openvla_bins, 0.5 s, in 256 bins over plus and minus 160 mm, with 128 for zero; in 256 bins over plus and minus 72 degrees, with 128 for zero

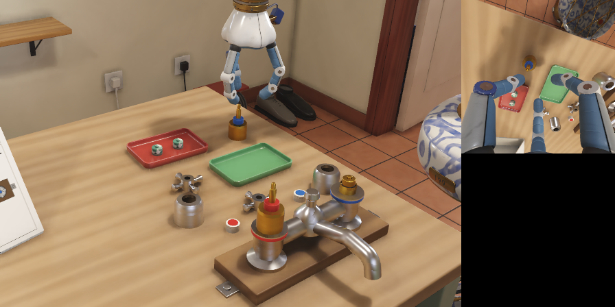R 26 -113 1094, -5 87 50, 42 47 -78, 50, tips 0 -33 146, 29 16 146, -29 17 147. Camera 556, 4 -87 -50

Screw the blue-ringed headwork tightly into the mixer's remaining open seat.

126 128 149 130 94 108 89 128 128 128 128 128 128 128 128 128
